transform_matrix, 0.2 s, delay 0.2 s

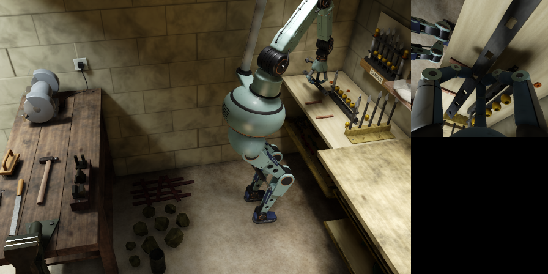R 344 206 802, -2 -3 -100, 100 3 -3, 15, tips 0 -24 135, 8 8 127, -9 8 127. Base. Camera -709 -1612 1963, 16 77 -62, 98 -20 0
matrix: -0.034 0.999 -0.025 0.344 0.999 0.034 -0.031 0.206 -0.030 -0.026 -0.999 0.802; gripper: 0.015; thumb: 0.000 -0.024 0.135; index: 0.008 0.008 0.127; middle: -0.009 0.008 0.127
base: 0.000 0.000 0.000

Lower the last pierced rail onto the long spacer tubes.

matrix: -0.019 0.997 -0.079 0.393 1.000 0.018 -0.015 0.152 -0.013 -0.079 -0.997 0.873; gripper: 0.000; thumb: 0.000 -0.010 0.125; index: 0.004 0.003 0.124; middle: -0.005 0.002 0.124
